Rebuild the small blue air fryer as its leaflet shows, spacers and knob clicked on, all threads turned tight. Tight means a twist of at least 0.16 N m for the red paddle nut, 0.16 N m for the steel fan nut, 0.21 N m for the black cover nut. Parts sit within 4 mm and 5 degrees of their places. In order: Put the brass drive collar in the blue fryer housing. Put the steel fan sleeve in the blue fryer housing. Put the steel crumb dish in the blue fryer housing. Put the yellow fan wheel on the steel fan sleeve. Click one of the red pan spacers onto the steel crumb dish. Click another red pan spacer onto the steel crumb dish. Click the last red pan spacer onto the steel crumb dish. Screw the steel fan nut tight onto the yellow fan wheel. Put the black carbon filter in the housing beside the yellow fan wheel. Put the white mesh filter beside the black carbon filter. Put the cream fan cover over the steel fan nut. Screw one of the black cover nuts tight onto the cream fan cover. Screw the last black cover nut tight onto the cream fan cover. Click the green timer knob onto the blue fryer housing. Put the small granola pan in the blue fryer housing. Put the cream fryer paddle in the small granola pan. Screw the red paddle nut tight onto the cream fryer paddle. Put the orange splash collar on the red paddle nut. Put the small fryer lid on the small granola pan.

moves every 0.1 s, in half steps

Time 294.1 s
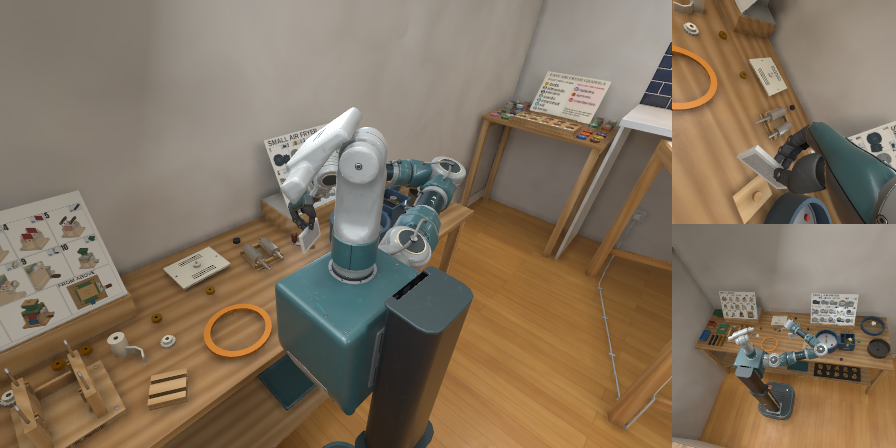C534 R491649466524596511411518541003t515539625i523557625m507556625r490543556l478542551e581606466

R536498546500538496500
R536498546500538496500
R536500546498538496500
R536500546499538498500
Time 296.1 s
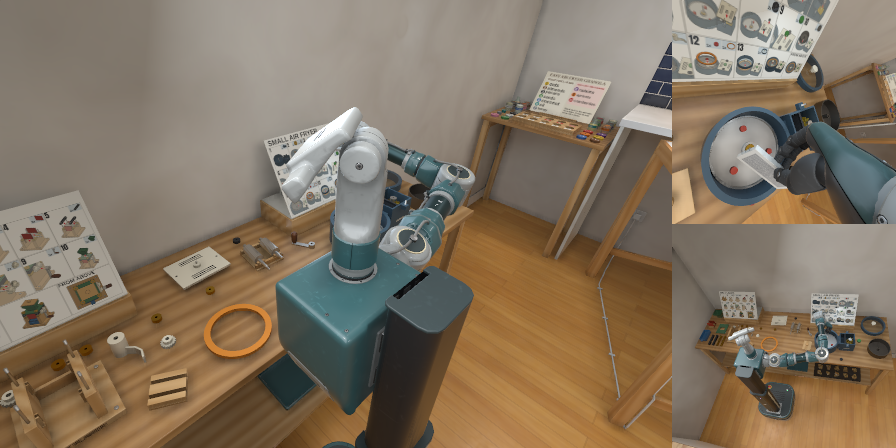C534 R535650521515593467525529592003t515539625i523557625m507556625r490543556l478542551e587609463

R556498564497536499500
R558498567500538500500
R561498570500538500500e471488514
R562500574498538501500e459484517
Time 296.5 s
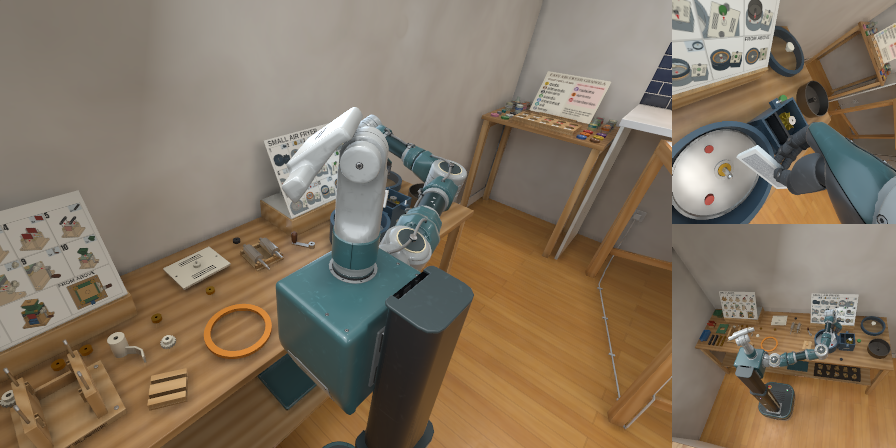C534 R547650536505592462549531582003t515539625i523557625m507556625r490543556l478542551e582608466

R566502577498536501500
R565506575500530500500
R557512565500524500500
R540518546502514499500
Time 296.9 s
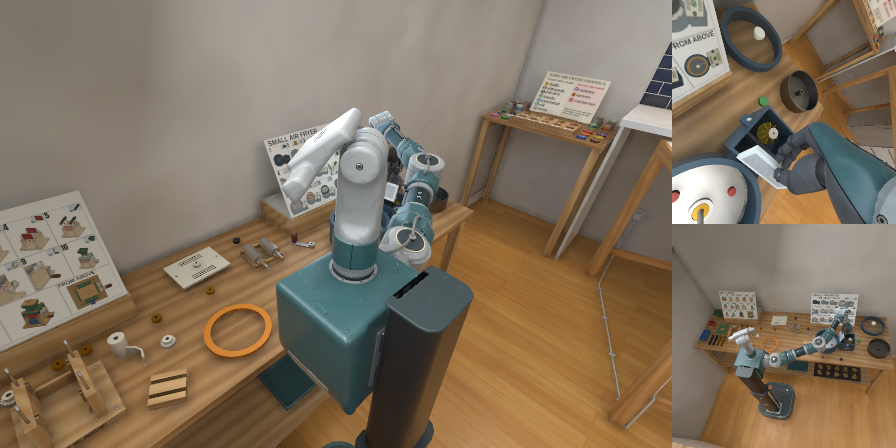C534 R559652552496592460565533569003t515539625i523557625m507556625r490543556l478542551e569605471

R521526524t499517494
R510522509
R504510500502500499500
hold
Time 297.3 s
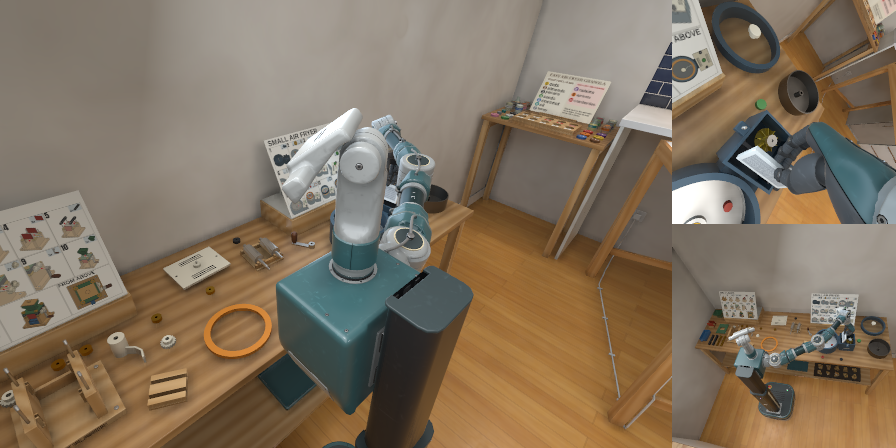C534 R561656554496592461565532569003t514539625i523557625m507557625r490543556l478542551e564607473

hold
hold
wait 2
R498498490
R497498488
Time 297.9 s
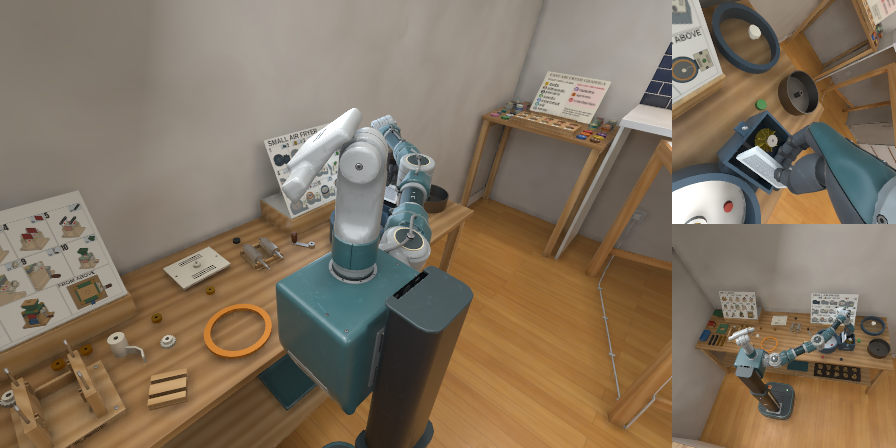C534 R561656554496592461565532569003t514539625i523557625m507557625r490543556l478542551e564607473

hold
hold
hold
hold
R498500494500500496500
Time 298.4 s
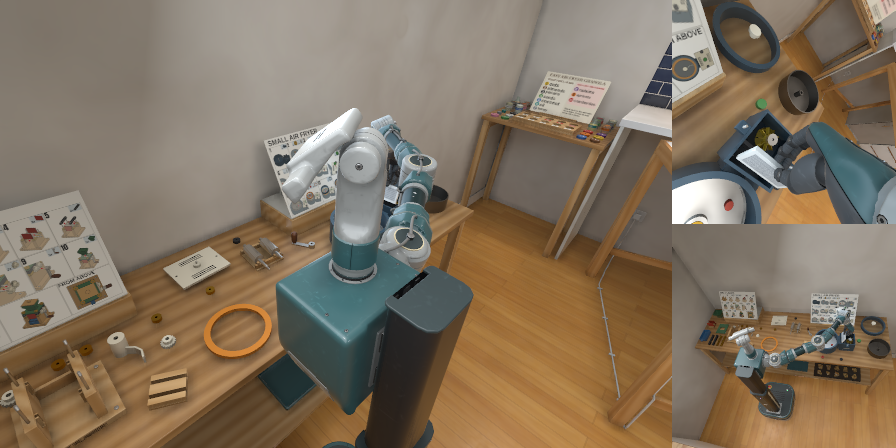C534 R561656554496592461565532569003t514539625i523557625m507557625r490543556l478542551e565607473

R496502495501500493500
R496506495
R498508496
R500508496
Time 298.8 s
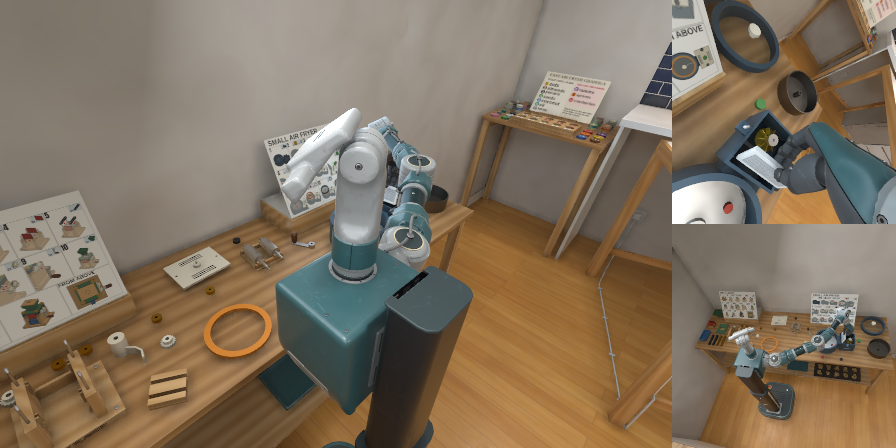C534 R560657554499592462566529569003t514539625i523557625m507557625r490543556l478542551e564608473

R498506496
R497502497
R495500498
R493498499
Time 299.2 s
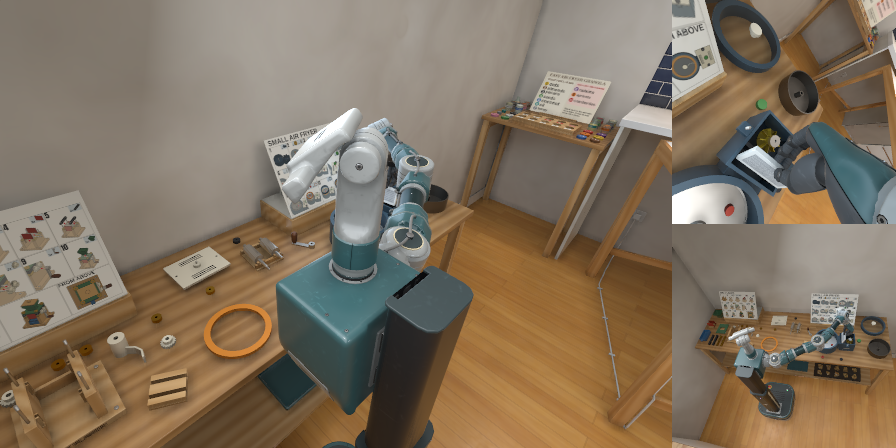C534 R560658555499592462566529569003t514539625i523557625m507557625r490543556l478542551e563608473

hold
R500500494503500503500t501517494
R501502493506500504500
R505504491506500504500
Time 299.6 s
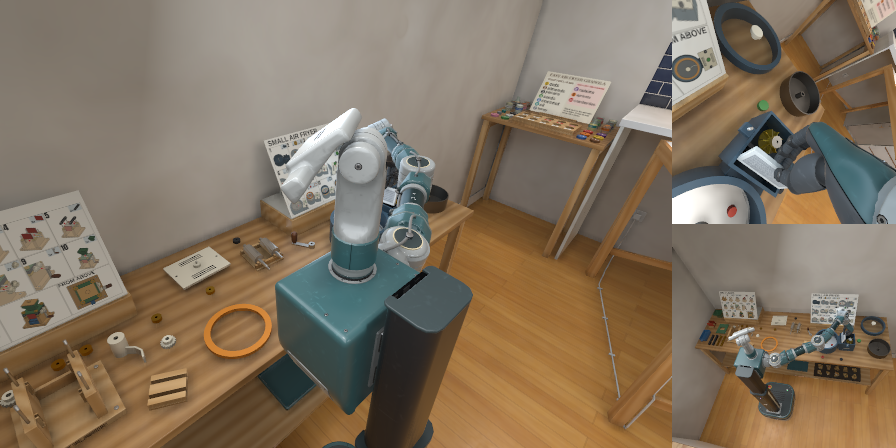C534 R560659555497593463566529569003t514539625i523557625m507556625r490543556l478542551e565608473

R503504490504500505500
R503504490504500505500
R503504492
R504504494502500504500
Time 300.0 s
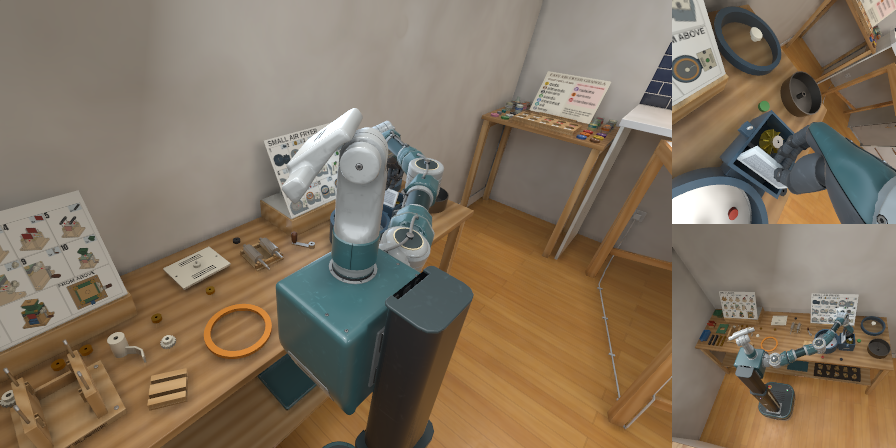C534 R560660554495594466565529570003t514539625i523557625m507557625r490543556l478542551e570609472

R501502493
hold
hold
hold
hold
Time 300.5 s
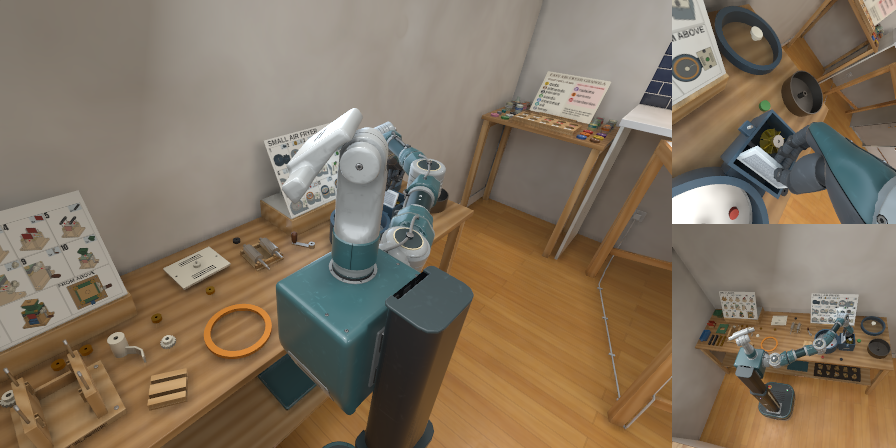C534 R560661554494594466565530570003t514539625i523557625m507556625r490543556l478542551e571609471

R503500497502500499500
R504500498
R506500500
R504498500
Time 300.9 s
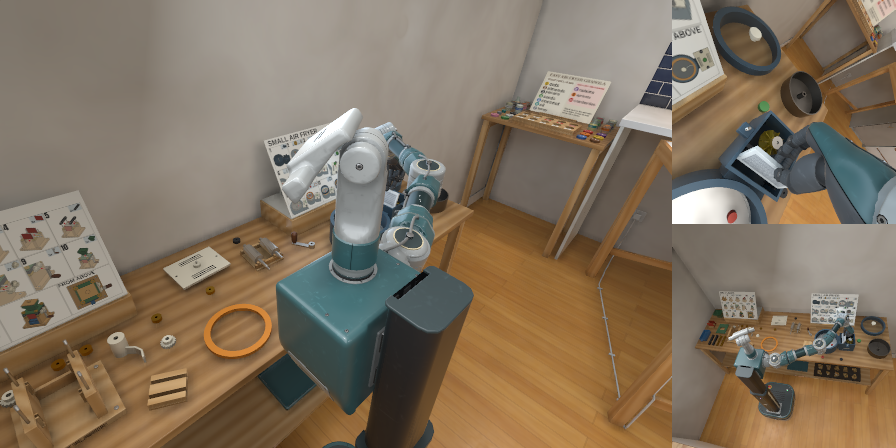C534 R561661554494594467565529570003t514539625i523557625m507557625r490543556l478542551e571610471

R501498497504500498500
R497498493506500498500
R495498489508500493500
R492498486511500489500
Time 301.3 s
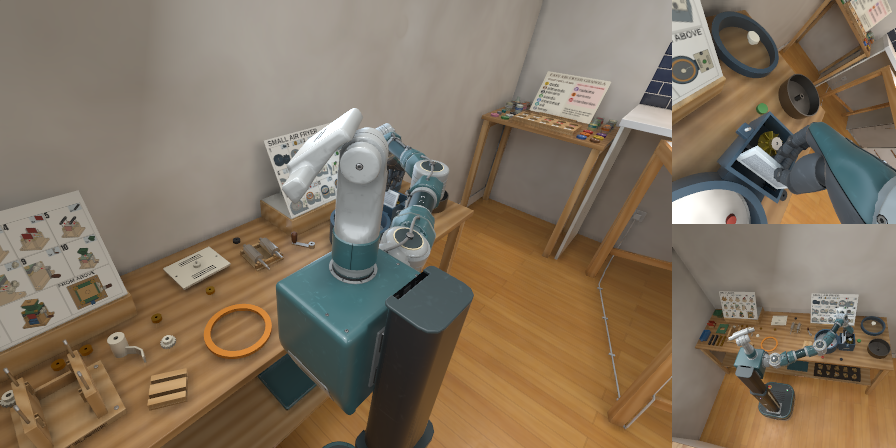C534 R561661554498596471566523572003t514539625i523557625m507557625r490543556l478542551e573610470

R490500485514500488500
R490502485514500488500e521496489
R492502486513500488500e515500494
R490502487511500489500e510502494
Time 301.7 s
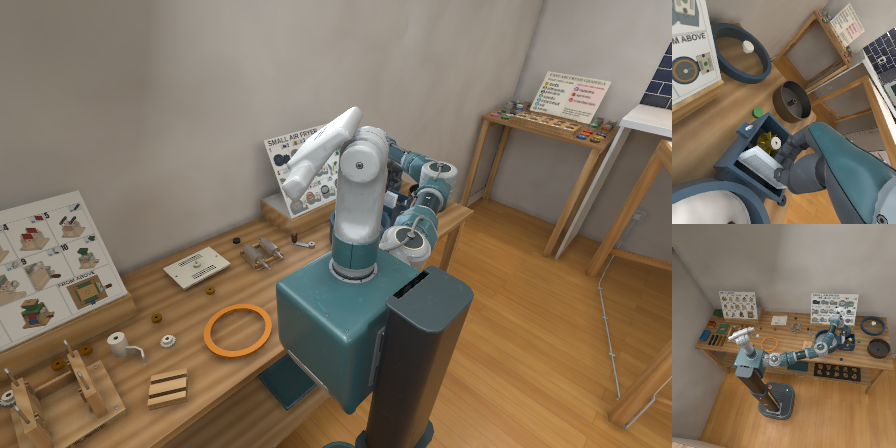C534 R559662552506598481567510573003t514539625i523557625m507557625r490543556l478542551e578610468

R493506488511500489500
R491504489511500489500
R493506488510500492500
R493508488510500492500
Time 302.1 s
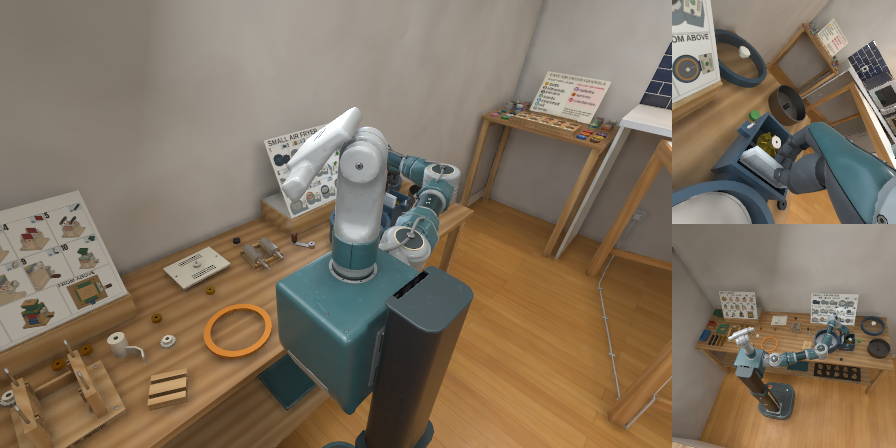C534 R558664551513598488567500574003t514539625i523557625m507557625r490543556l478542551e581611467

R496506491509500494500
hold
hold
hold
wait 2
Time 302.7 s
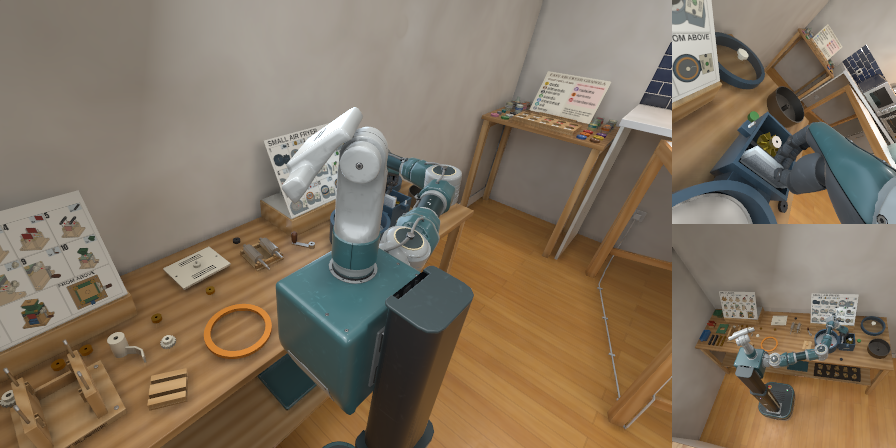C534 R557664550515598491567497574003t514539625i523557625m507557625r490543556l478542551e582611467

R499496498
R500496500
hold
R501498497499500498500
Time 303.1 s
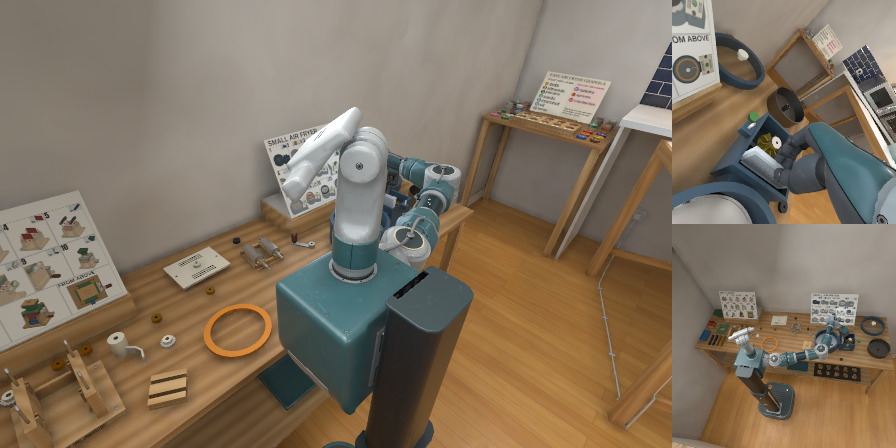C534 R557664551515598491567497574003t514539625i523557625m507557625r490543556l478542551e581611467

hold
R498500496
R498504494
R500506494503500501500
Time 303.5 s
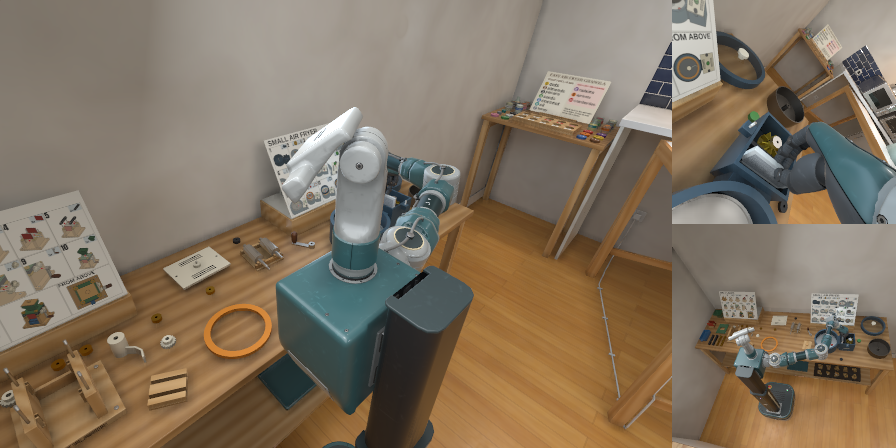C534 R557665550516598490567497574003t514539625i523557625m507557625r490543556l478542551e581611467

R500508496
R500510496
R498510496
R500510496
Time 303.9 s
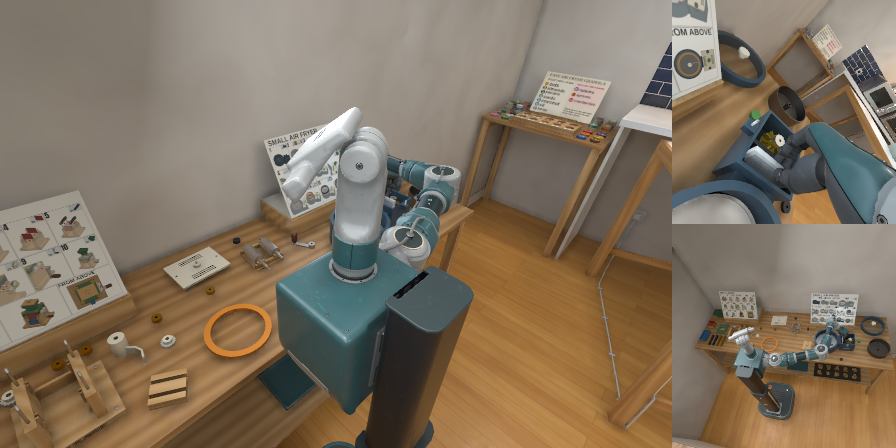C534 R557667550515598491567496574003t514539625i523557625m507557625r490543556l478542551e581612467

R500510496
R501510497
R499510498
R498508496
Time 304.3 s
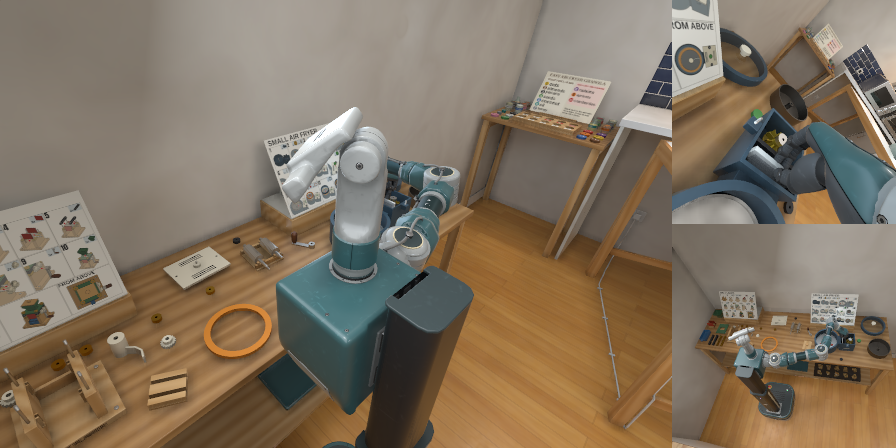C534 R557670550515598491567496574003t514539625i523557625m507557625r490543556l478542551e581612467

R500506496
hold
hold
Rt501516494i500494497m499491496
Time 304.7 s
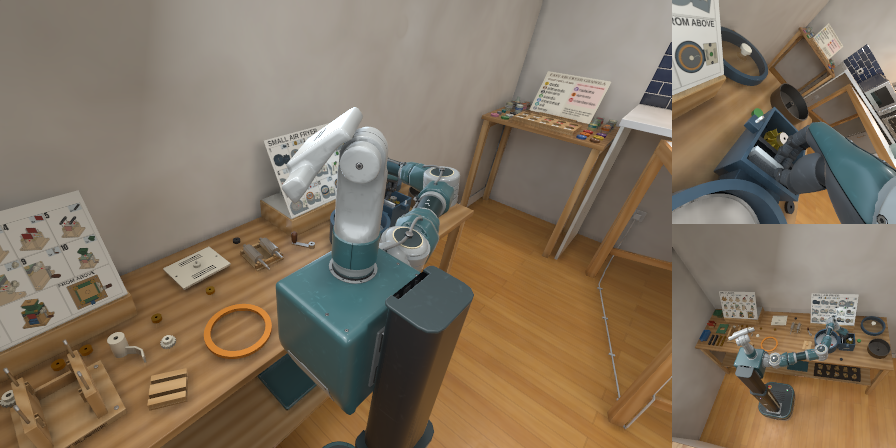C534 R557671550515598491567496574003t514539625i523557625m507557625r490543556l478542551e581613467

Rt501508498i500497499m499496499
Rt500499500i499500500m500501500
Ri499501500
Rt500499500i499502500m500502500
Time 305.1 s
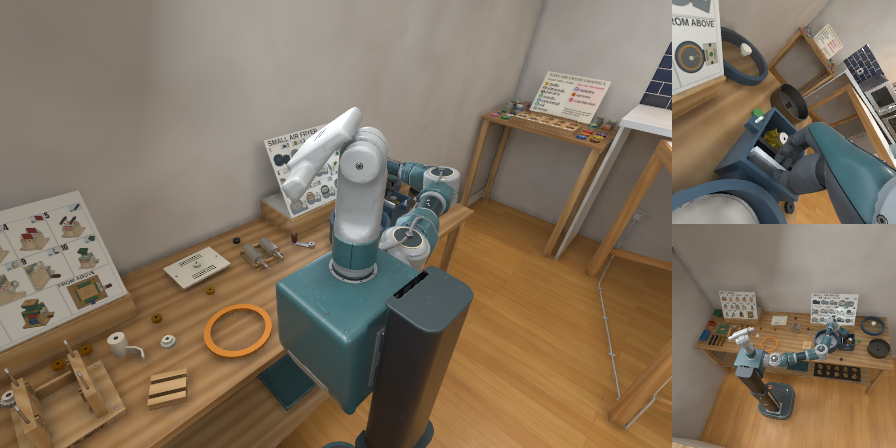C534 R557671550515598491567496574007t514537625i523558625m507558626r490543556l478542551e581613467

Rt500499500i500502500m500502500
Rt500497499i500503500m500503499
Rt500496499r500500501l500500501
Ri501501500m500501500r500498503l500498504
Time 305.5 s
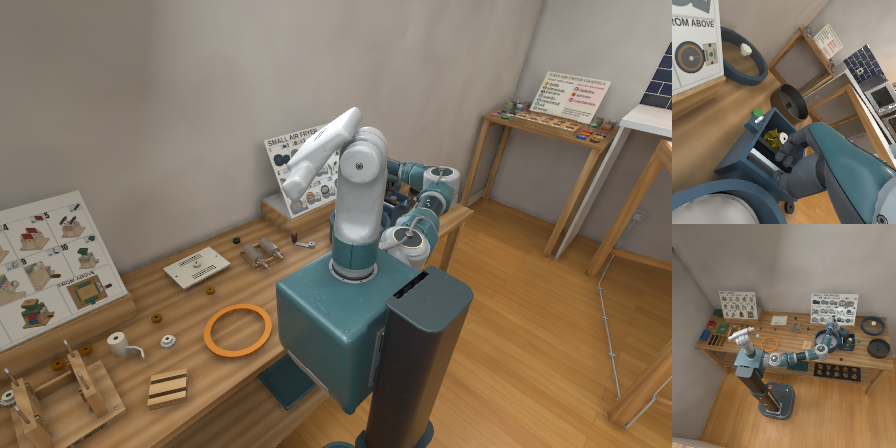C534 R557671550515598491567496574012t514535624i523561625m507561625r490543557l478542551e581613467

Ri501499500
Ri500499500r500498503l501498502
R498488496t501498501l501500501
R498474496t501499501r500500502
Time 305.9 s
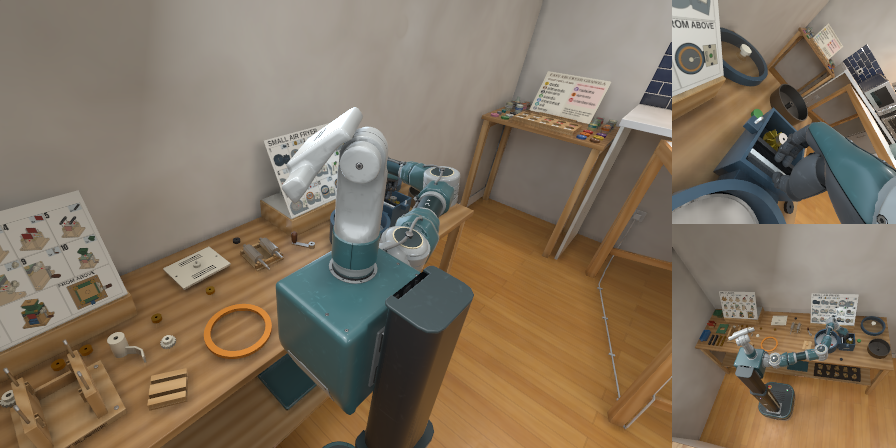C534 R557669550515598491567496574014t515532624i523560625m507561626r490541560l478540554e581613467

R500460496r500500502l500500502
R502450495t500501500l500499503
R500458496r500500502l500499504
Ri501500500r500500502
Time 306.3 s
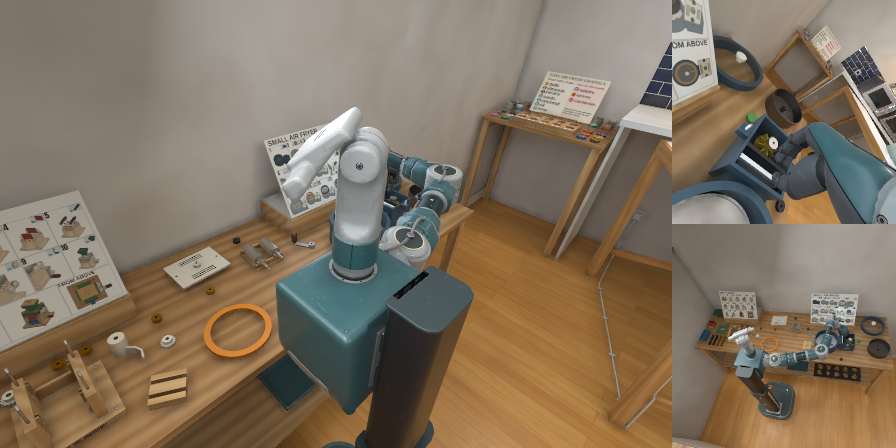C534 R557661550515598491567496574013t515532625i523560625m507561626r490541562l478539558e582611467

Rr500500502
Rr500500502l501500501
Rr500500502
R487496490500498500500t500495500i500506500m500505500r500500502
